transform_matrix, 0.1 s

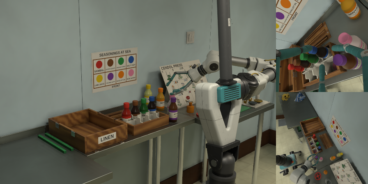R 536 -196 1014, 71 38 -60, -52 -29 -80, 54, tips 0 -34 200, 29 17 199, -29 17 199. Base. Camera -880 1229 1555, 74 -61 -27, -64 -77 1
matrix: 0.478 -0.522 0.706 0.536 -0.878 -0.289 0.381 -0.196 0.005 -0.803 -0.597 1.014; gripper: 0.054; thumb: 0.000 -0.034 0.200; index: 0.029 0.017 0.199; middle: -0.029 0.017 0.199
base: 0.000 0.000 0.000

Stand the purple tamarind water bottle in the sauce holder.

matrix: 0.499 -0.518 0.694 0.530 -0.866 -0.304 0.396 -0.204 0.006 -0.799 -0.601 1.006; index: 0.029 0.017 0.200; middle: -0.029 0.017 0.200
